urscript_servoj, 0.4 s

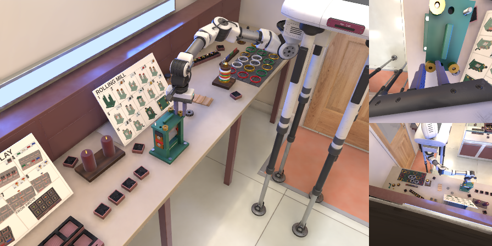R joints -36 109 -103 67 -68 86 -8, 460 591 204, 0 0 -100, 94 33 0, 24. Torso joints 633. Base. Camera -190 1481 1110, 43 -61 -66, -82 -58 0
servoj([-0.6368, 1.8948, -1.7980, 1.1752, -1.1826, 1.4972, -0.1452])
rq_move(200)
set_torso([0.633])
set_base([0.000, 0.000, 0.0000])

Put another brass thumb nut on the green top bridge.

servoj([-0.6555, 1.9570, -1.9036, 1.1739, -1.0810, 1.4353, 0.8112])
rq_move(208)
set_base([0.000, 0.000, 0.0001])
